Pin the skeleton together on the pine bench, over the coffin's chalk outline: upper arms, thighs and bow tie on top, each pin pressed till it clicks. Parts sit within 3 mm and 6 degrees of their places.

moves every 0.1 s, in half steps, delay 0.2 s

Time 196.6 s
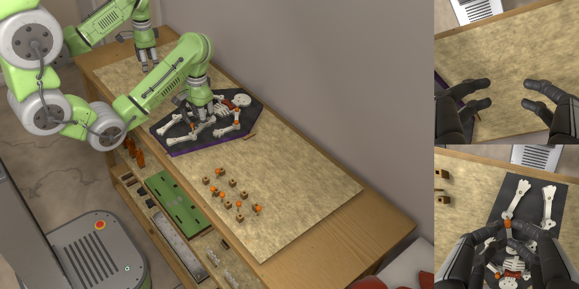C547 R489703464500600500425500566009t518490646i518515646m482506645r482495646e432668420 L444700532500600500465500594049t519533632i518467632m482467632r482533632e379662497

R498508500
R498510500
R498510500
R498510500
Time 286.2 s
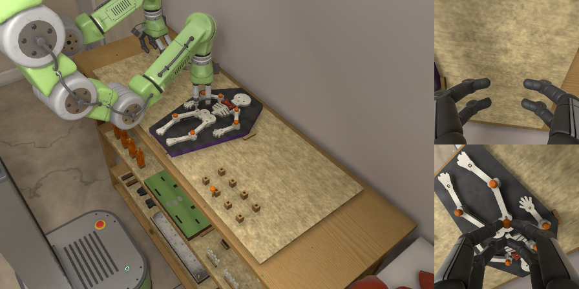C547 R492702488500600499497501600009t518488646i518513647m482505645r482495645e442664435 L450700549500600500430500571050t518533632i518467632m482467632r482533632e388657507

hold
hold
hold
hold
R499498496
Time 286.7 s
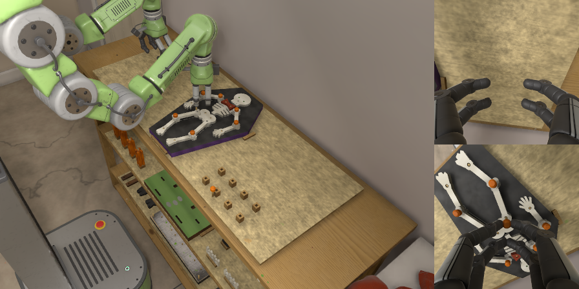C547 R492702488500600500497500600009t518488646i518513647m482505645r482495645e442664435 L450700549500600500430500571050t518533632i518467632m482467632r482533632e388657507

hold
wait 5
R500500498
R502502499
R502506499
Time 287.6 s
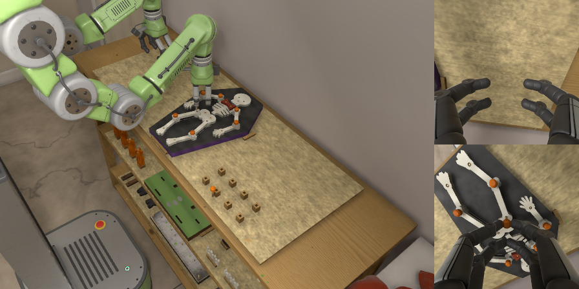C547 R493703487500600500497500600009t518488646i518513647m482505645r482495645e442664434 L450700549500600500430500571050t518533632i518467632m482467632r482533632e388657507

R500508500
R498508500
R497508497
R495508497
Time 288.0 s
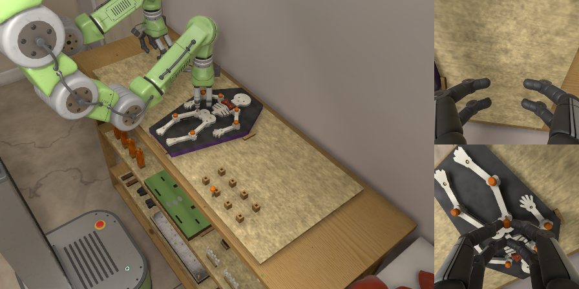C547 R493704487500600500497500600009t518488646i518513647m482505645r482495645e442665434 L450700549500600500430500571050t518533632i518467632m482467632r482533632e388657507

R497510497
R499510498
R500510498
R500508498
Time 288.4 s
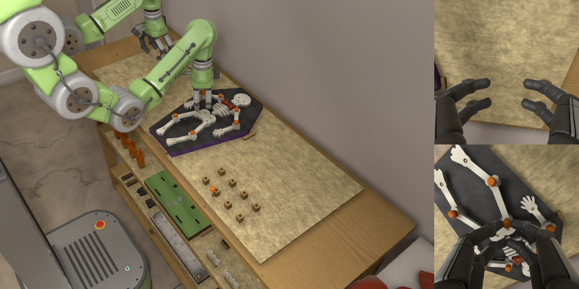C547 R493707487500600500497500600009t518488646i518513647m482505645r482495645e441666434 L450700549500600500430500571050t518533632i518467632m482467632r482533632e388657507

hold
hold
hold
R499504498
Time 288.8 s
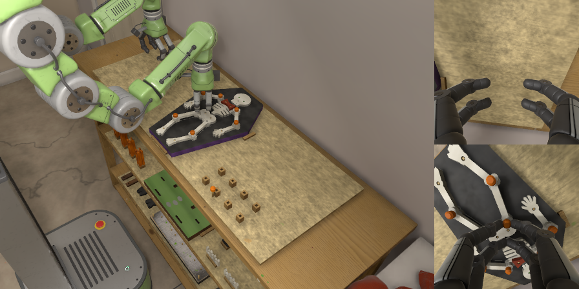C547 R493708487500600500497500600009t518488646i518513647m482505645r482495645e441666434 L450700549500600500430500571050t518533632i518467632m482467632r482533632e388657507

R499506498t500510496i500484493m500487494r500513494
R498506500t500503499i500494498m500495498r500505498
Rt500499500i500501500m500501500r500499500
Rt500499500m500501500r500499500
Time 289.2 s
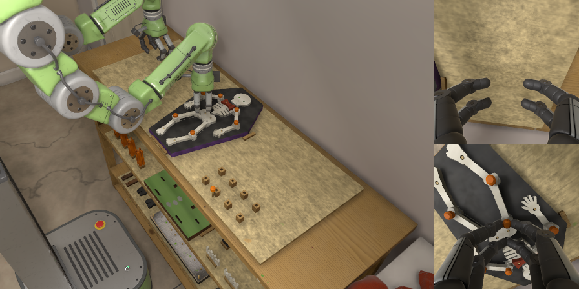C547 R493709487500600500497500600010t518487647i518514647m482506646r482494646e441666434 L450700549500600500430500571050t518533632i518467632m482467632r482533632e388657507

Rt500499500i500502500m500501500r500499500
Rt500498500i500502500m500502500r500498500
Rt500495500i500504500m500506500r500494500
Ri500503500m500508500r500492500
Rt500499500i500501500m500508501r500493501
